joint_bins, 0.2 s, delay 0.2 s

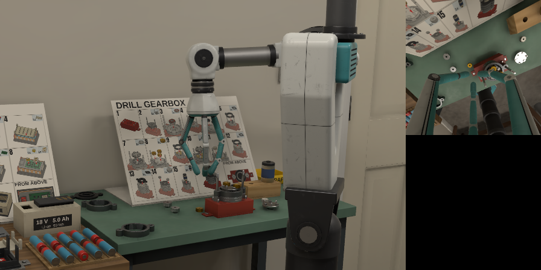R joints -45 90 41 116 -87 88 33, 342 -391 109, -8 6 -100, -99 12 9, 24, tips 0 -18 199, 16 9 200, -16 9 199. Torso joints 387. Base. Camera -153 1188 500, 30 -94 -18, -95 -31 4

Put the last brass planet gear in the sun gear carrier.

125 129 123 127 125 119 127 35 128 128 128 128 128 128 128 128 128 128 128 128 128
